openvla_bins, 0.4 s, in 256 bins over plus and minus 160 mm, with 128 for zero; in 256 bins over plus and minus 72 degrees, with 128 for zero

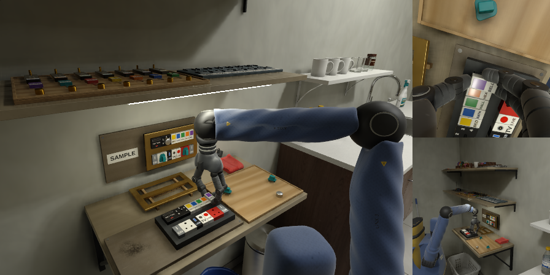R 12 214 916, 4 94 35, 77 20 -61, 25, tips 0 -26 175, 15 10 172, -15 31 178. Base. Camera 602, 2 -93 -38

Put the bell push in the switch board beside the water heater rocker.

129 131 129 128 128 127 16 128 124 132 128 130 129 128 134 131 128 128 128
